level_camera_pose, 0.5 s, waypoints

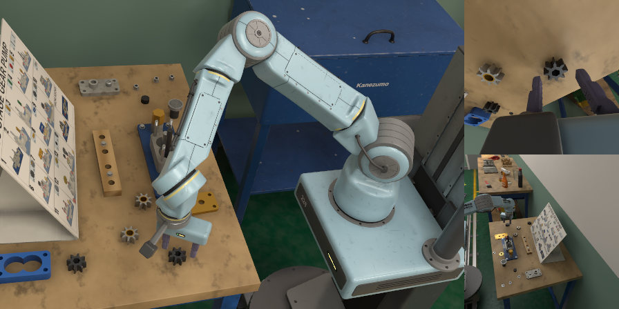R 48 1029 765, 0 100 0, 97 0 -24, 49. Camera 1071, 12 69 71, 98 -17 0
R512757441500600500597500476049

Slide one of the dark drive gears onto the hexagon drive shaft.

R513761441500600500597500476049
